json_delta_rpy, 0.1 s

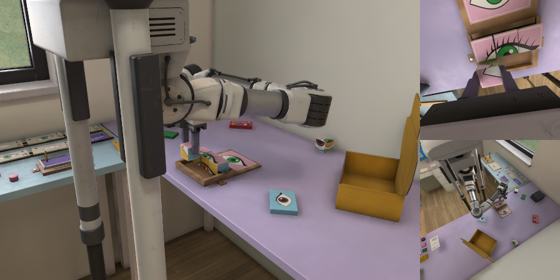R 473 254 74, 1 1 -100, -2 -100 -1, 43. Base. Camera -103 -607 521, 56 74 -38, 80 -60 1

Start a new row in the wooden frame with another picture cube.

{"arm": {"position": {"x": 1.4, "y": 0.2, "z": -8.0}, "grip": 0.36}}
